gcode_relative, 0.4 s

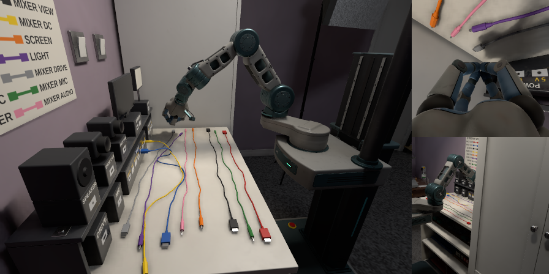R 619 -317 75, 31 -56 -77, 95 12 29, 5, tips 0 -12 158, 11 0 158, 0 13 159, -11 0 158. Base. Camera 553 721 430, -10 -91 -40, -99 10 1

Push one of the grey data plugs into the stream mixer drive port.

G91 G1 X7.6 Y-4.9 Z5.2 A-4.3 B7.7 C-11.4 S0.0
